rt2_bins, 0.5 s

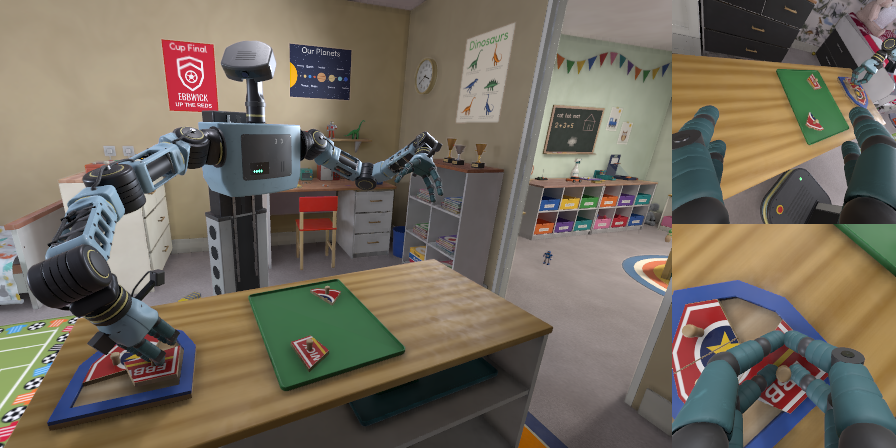R 452 -485 844, -17 45 -88, 93 36 1, 0, tips 19 -6 130, 19 7 130, -19 12 131, -19 -13 131. L 532 265 1072, 37 -76 -53, -65 -62 44, 112, tips 19 66 131, 19 -66 131, -19 -66 131, -19 66 131. Base. Camera 1009 -627 1241, -65 70 -30, 73 68 3

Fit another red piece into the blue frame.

0 128 127 119 127 127 128 255 128 128 128 128 128 128 128 128 128 128 128 128 128 128 128 128 128 128 0 128 128 128 128 128 128 128 128 128 128 128 128 128 128 128
